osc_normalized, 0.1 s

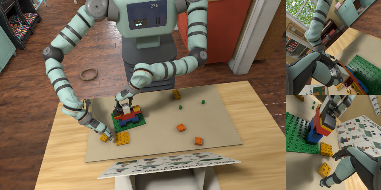R 502 -276 834, 1 0 -100, 53 85 1, 68, tips 13 -1 105, 17 79 106, 4 80 105. L 430 -158 932, 3 -1 -100, -18 98 -1, 26, tips 13 -17 105, 18 -55 105, 3 -55 105. Base. Camera 965 -72 1594, -67 0 -75, 9 99 -8

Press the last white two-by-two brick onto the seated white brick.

[0.000, 0.000, 0.000, 0.000, 0.000, 0.000, -0.69, 0.000, 0.000, 0.000, 0.000, 0.000, 0.000, 0.000, 0.000, 0.000, 0.000, 0.000, 0.000, 0.000, 0.000, 0.000, 0.73, 0.003, -0.006, -0.001, 0.000, 0.000, 0.000, 0.000, 0.000, 0.000, 0.000, 0.000, 0.000]
